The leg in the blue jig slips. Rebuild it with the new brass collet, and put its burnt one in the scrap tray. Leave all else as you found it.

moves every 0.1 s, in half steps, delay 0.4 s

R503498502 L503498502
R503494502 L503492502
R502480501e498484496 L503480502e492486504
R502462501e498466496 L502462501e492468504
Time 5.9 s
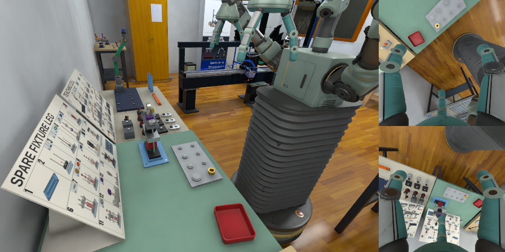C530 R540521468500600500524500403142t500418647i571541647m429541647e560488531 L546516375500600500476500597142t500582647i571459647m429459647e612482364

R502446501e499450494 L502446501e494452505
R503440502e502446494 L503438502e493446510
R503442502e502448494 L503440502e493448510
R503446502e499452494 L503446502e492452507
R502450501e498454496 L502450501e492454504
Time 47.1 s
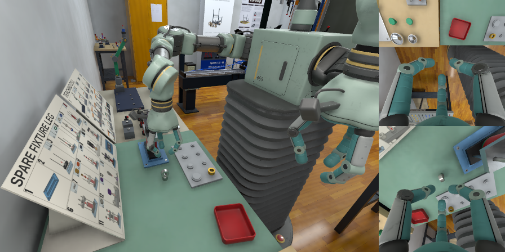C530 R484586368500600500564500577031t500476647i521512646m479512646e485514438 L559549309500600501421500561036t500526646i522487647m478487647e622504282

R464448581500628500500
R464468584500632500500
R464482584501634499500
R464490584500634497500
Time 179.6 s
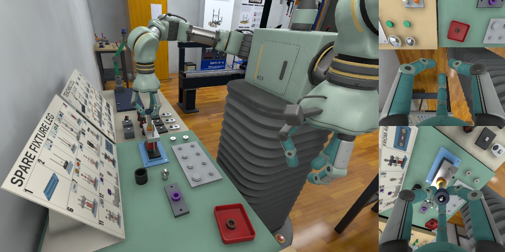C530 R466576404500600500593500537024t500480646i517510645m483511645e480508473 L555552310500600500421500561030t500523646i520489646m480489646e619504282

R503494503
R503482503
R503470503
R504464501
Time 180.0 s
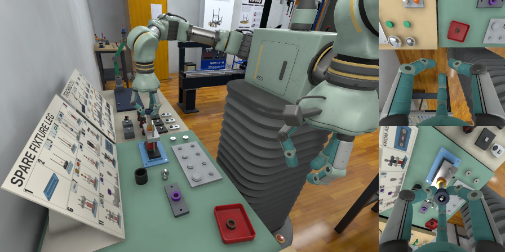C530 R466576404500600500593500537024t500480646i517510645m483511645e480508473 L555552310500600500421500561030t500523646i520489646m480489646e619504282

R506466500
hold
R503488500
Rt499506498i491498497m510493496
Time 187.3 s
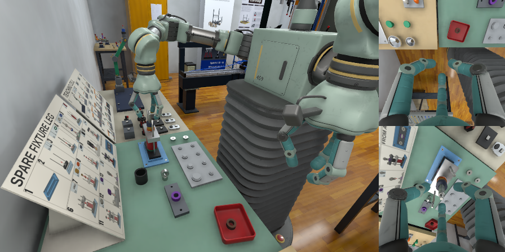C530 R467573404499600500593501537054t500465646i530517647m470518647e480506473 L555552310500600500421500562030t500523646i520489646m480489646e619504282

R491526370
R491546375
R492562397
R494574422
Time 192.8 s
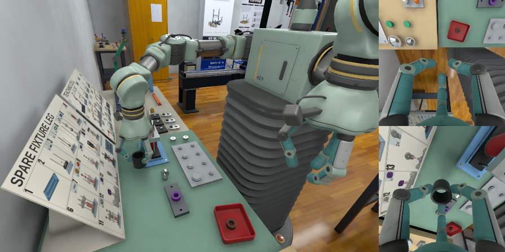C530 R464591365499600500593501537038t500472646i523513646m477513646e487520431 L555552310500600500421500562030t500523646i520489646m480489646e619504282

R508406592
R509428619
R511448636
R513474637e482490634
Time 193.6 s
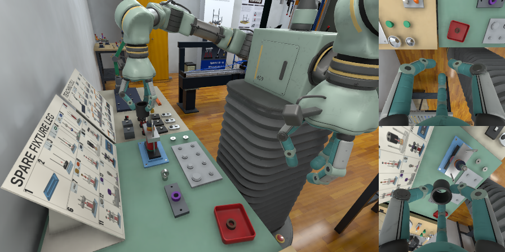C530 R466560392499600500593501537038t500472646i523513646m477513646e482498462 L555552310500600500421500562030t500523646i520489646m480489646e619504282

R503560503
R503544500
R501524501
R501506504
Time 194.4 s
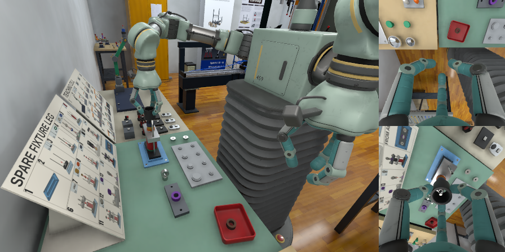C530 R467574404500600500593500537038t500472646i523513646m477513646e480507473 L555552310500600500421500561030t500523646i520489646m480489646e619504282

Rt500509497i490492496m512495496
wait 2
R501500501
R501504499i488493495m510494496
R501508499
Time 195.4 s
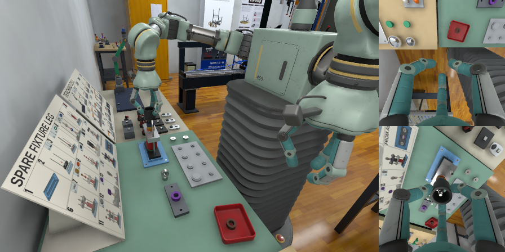C530 R467574404500600500593500537038t500472646i524512646m478513646e480507473 L555552310500600500421500561030t500523646i520489646m480489646e619504282

R503510503
R501512501
R500512503
R500512503
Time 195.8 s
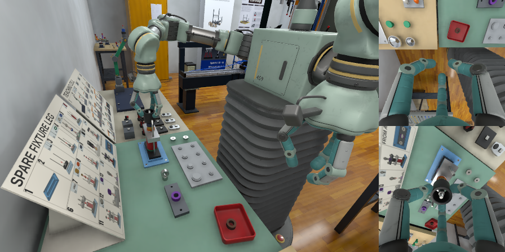C530 R467577404500600500593500537038t500472646i524513646m478513646e479509473 L555552310500600500421500561030t500523646i520489646m480489646e619504282

R501510504
R503510503
R503510503
R501510501
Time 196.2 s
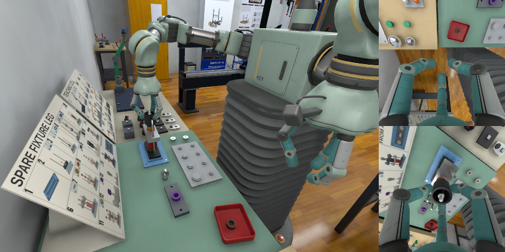C530 R467579404500600500593500537038t500472646i524513646m478513646e479510473 L555552310500600500421500562030t500523646i520489646m480489646e619504282

R501512501499500499500
R501512501i488494495m509493496
R501512504
R501510504
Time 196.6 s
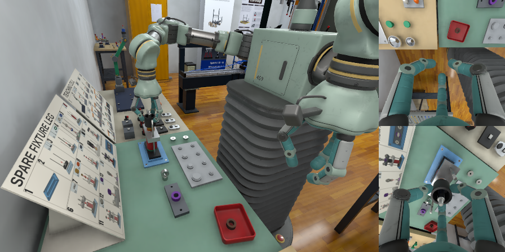C530 R467582404500600500593500537038t500472646i524513646m478513646e479512472 L555552310500600500421500561030t500523646i520489646m480489646e619504282

R501510504
R501510501
R501510501
R501512501
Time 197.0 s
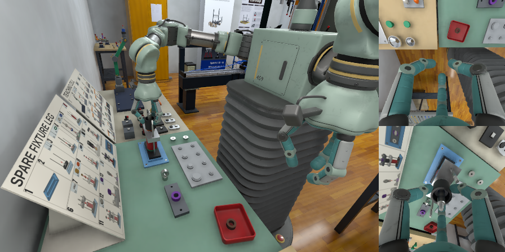C530 R467584404500600500593500537038t500472646i523513646m477512646e479514473 L555552310500600500421500561030t500523646i520489646m480489646e619504282

R503512503i489493495m511495496
hold
R501498504
hold
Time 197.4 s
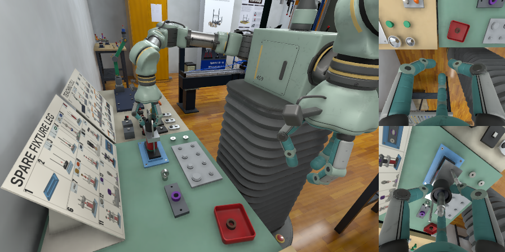C530 R467586404500600500593500537038t500472646i523513646m477512646e479515472 L555552310500600500421500562030t500523646i520489646m480489646e619504282

R500498503
hold
hold
hold
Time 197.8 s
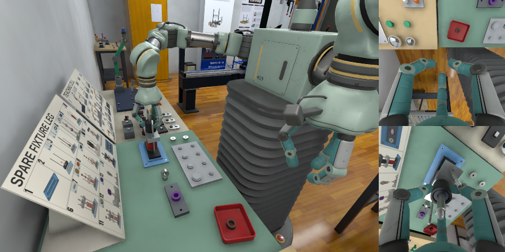C530 R467587404500600500593500537038t500472646i523513645m477513646e478515472 L556552310500600500421500561030t500523646i520489646m480489646e619504282

Rt500507497i492494496m509496496
Rt500503499i497498499m504498499
Rt500499500i501500500m499500500
Rt500498500i501501500m498501500
Rt500497500i502501500m497501500
Rm498501500
R503494503t500499500
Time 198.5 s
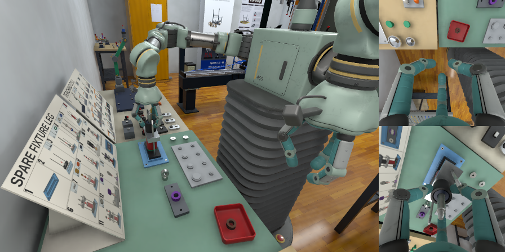C530 R467587404500600500593500537041t500470646i524514646m476514646e478515472 L555552310500600500421500562030t500523646i520489646m480489646e619504282

R503476503i502501500m498502500
R503452503t500499500i503501500
R501432501t500499501i502501501
R501420501i502501501
R501416501
R504416496500496500500m499500500
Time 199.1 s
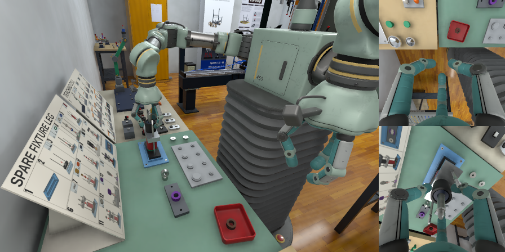C530 R467585404500600500593500537046t500468646i526515646m473515646e479513473 L555552310500600500421500561030t500523646i520489646m480489646e619504282

R521444464500480500500
R541476424500460500500
R556512391500444500500
R562530377500438500500
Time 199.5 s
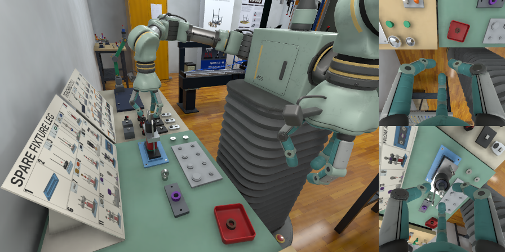C530 R467571403500600500593500537049t500467647i528516647m472516646e480504473 L555552310500600500421500561030t500523646i520489646m480489646e619504282

R565538374500436500500
R566540375500434500500
R565540377499434501500
R565542380499436501500
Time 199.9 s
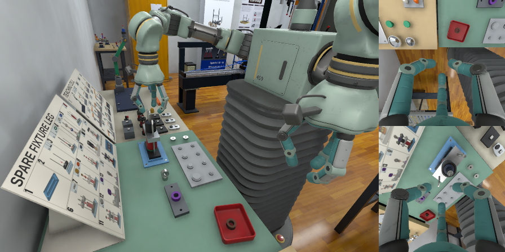C530 R474568389500600500581500559049t500467647i528516647m471516646e482503456 L555552310500600500421500561030t500523646i520489646m480489646e619504282

R560548387497440500500
R554558398497446500500
R541570422497458500500
R528578445499470501500
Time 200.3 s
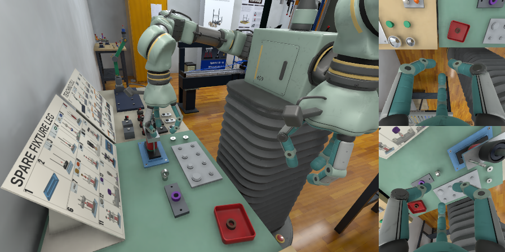C530 R485576366500600501550499587049t500467647i528516647m471516646e488508433 L555552310500600500421500561030t500523646i520489646m480489646e619504282

R515574472499484501500
R509562489499492501500
R504536499
hold
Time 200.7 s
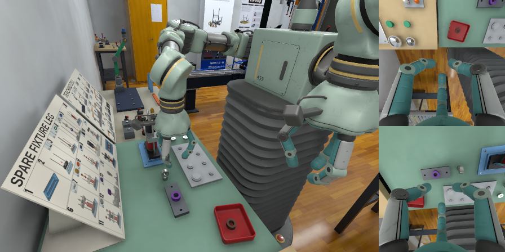C530 R494587348501600500521499598049t500467647i528516647m471516646e496517417 L555552310500600500421500561030t500523646i520489646m480489646e619504282

hold
hold
R501498504
hold
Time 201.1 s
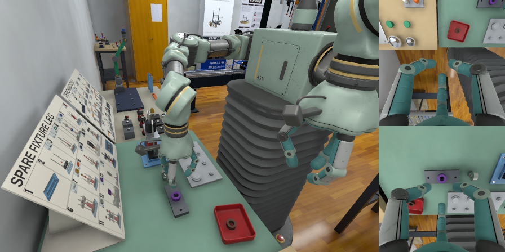C530 R496598345500600500515500599049t500467647i528516647m471516646e498522414 L555552310500600500421500562030t500523646i520489646m480489646e619504282

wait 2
R501514504t500504500i497498500m503499500
R501532504500498500500t500505500i495498500m504498500
R501548504t500505500i495498500
R501552504t500502500i498499500m501499500
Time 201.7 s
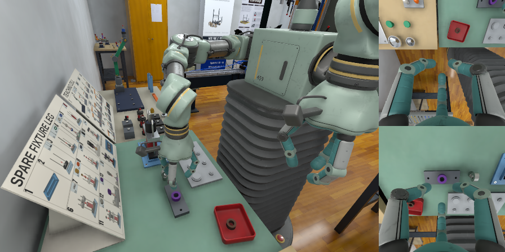C530 R496598345500600500515500599049t500467647i528516647m471516646e497522414 L555552310500600500421500561030t500523646i520489646m480489646e619504282

R500554503t500506498i494496498m506497498
R501554504t500501500i499499500m502499500
R503546503t500499500
R501536504i502501501
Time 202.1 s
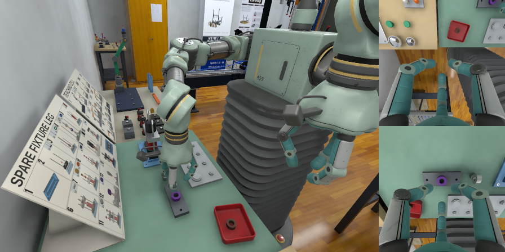C530 R496604345500600500514500599040t500473647i524514647m475514646e498528414 L555552310500600500421500561030t500523646i520489646m480489646e619504282

R501528501
R500522503
hold
hold
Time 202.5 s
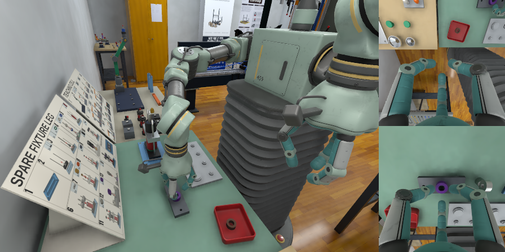C530 R496614346500600500514500599036t500474646i522513646m477513646e499534413 L555552310500600500421500561030t500523646i520489646m480489646e619504282

R503498503
hold
hold
Rt500504500i495497500m504498500
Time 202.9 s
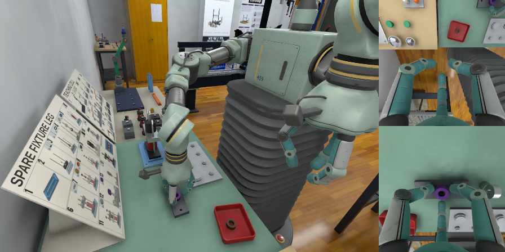C530 R495618345500600500514500599037t500473646i523513647m477513646e500536413 L555552310500600500421500561030t500523646i520489646m480489646e619504282

hold
Rt500504500i495497500
Rt500504500i496498500m504498500
Rt500504500i499500499
Rt500502500i500500499m504498500
Rt500503498i494496497m503498498
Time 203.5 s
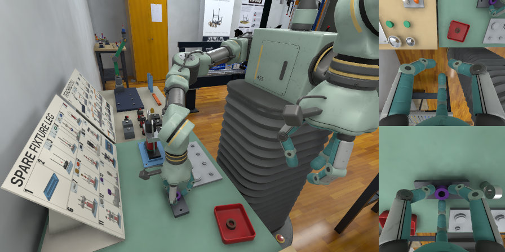C530 R496618345500600500514500599029t500477646i519511647m480512646e500536413 L555552310500600500421500561030t500523646i520489646m480489646e619504282

Rt500506497i489494496m507496496
Rt500507497i488493495m508495496
hold
R501484504i491494496
R501462504
R500436503
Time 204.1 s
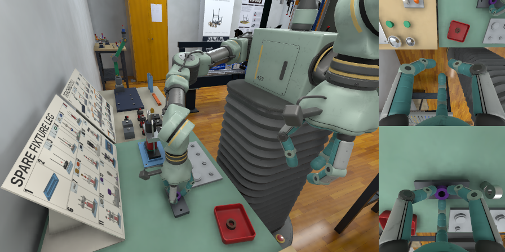C530 R496618345500600500514500599024t500479646i517510646m483510646e500536413 L555552310500600500421500561030t500523646i520489646m480489646e619504282

R501416501
R503398503
R501386504t500509496i489492494m510495495
R501380504t500510496i488492494m512494494
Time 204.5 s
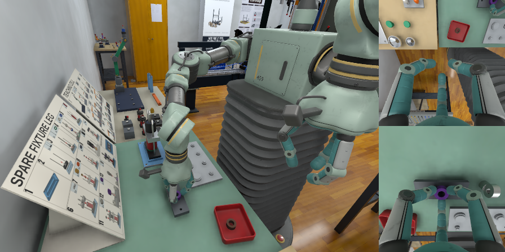C530 R496615346500600500514500599024t500479646i516510646m482510646e499533413 L555552310500600500421500562030t500523646i520489646m480489646e619504282

R501378504500498500500i487491493
R498378510
R495378521
R486386541e488434539
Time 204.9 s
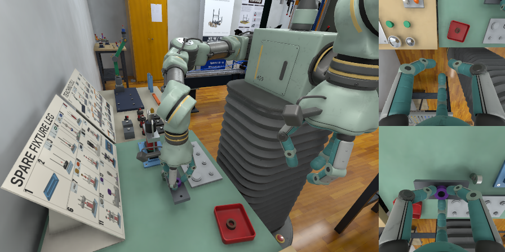C530 R495597345500600500514500599024t500479646i516510646m483510646e497519415 L555552310500600500421500562030t500523646i520489646m480489646e619504282

R477396566
R464418593500502500500
R455442612
R449466626
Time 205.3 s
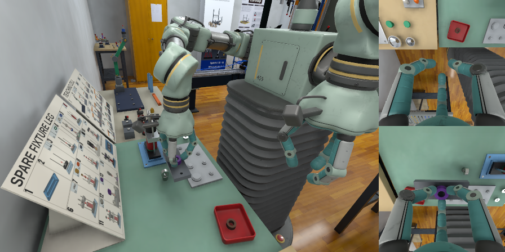C530 R495575347500600500514500599023t500479646i516510646m483510646e496505419 L555552310500600500421500561030t500523646i520489646m480489646e619504282

R448484633
R448494636
R448498636
R448496633
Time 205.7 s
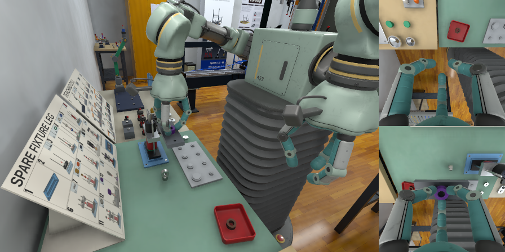C530 R488562363500600499514501599023t500479646i516510646m483510646e489497438 L555552310500600500421500562030t500523646i520489646m480489646e619504282

R449498629
R461506607501502499500
R475520572i488491494
R488524537
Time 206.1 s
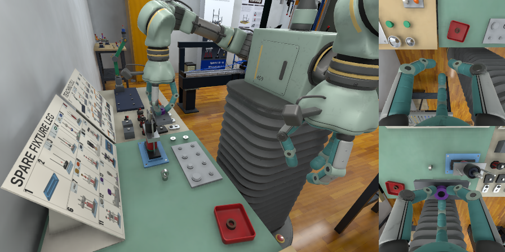C530 R478561388500600499514501599023t500479646i516510646m483510646e483495461 L555552310500600500421500561030t500523646i520489646m480489646e619504282

hold
R501504504
hold
hold
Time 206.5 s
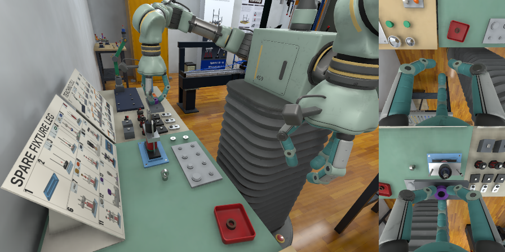C530 R471564405500600500515500599023t500479646i516509646m483510646e482497475 L555552310500600500421500561030t500523646i520489646m480489646e619504282

hold
hold
hold
hold
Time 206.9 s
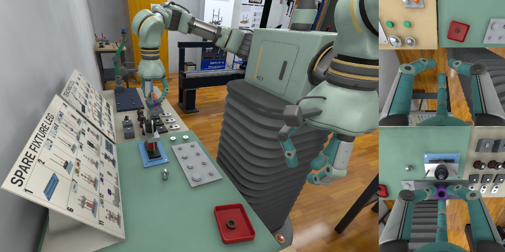C530 R471565406500600500515500599023t500479646i517509647m483510646e482498475 L555552310500600500421500561030t500523646i520489646m480489646e619504282

hold
R489498497499498501500
R479500493499496501500i488491493m510493495
R476508492
R482514495500498500500
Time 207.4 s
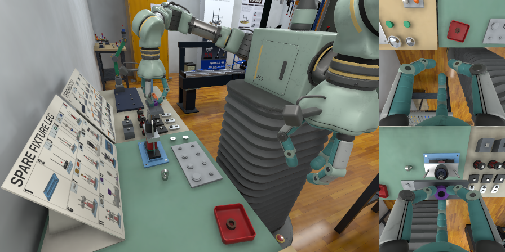C530 R471565406500600500515500599023t500479646i517509647m483510646e482498475 L555552310500600500421500562030t500523646i520489646m480489646e619504282

R490518498
R496516501
R500510503
hold
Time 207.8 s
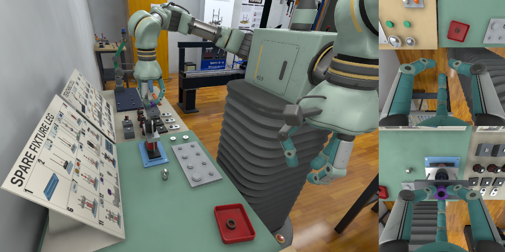C530 R467567404500600500513500599023t500479646i516509646m483509646e482499473 L555552310500600500421500561030t500523646i520489646m480489646e619504282

R503498503
hold
hold
hold
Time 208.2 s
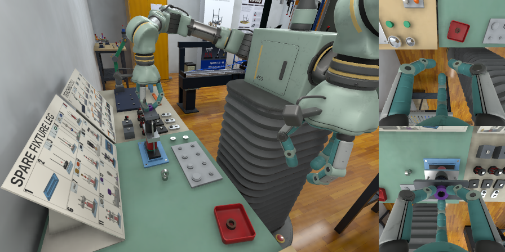C530 R466569404500600500513500599023t500479646i516509646m483509646e481501472 L555552310500600500421500562030t500523646i520489646m480489646e619504282

R503498503t500511495m511494495
R504500504
R504502504
R503502503
R503502503
R500502503
R501502504
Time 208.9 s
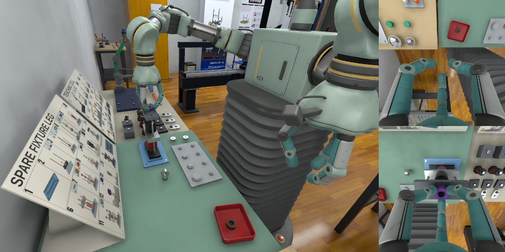C530 R467570404500600500513500599023t500479646i516509646m483509646e481501473 L555552310500600500421500561030t500523646i520489646m480489646e619504282

hold
R503500503
R501500501
R501500501
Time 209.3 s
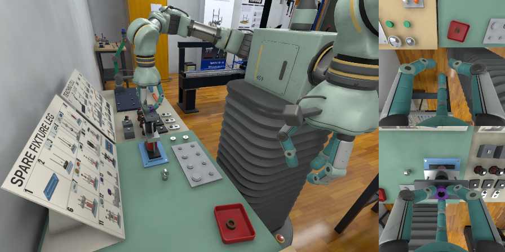C530 R467571404500600500513500599023t500479646i516509646m483509646e481502473 L555552310500600500421500561030t500523646i520489646m480489646e619504282

R501500501i489490494
R503500503
R503502503
R501504504
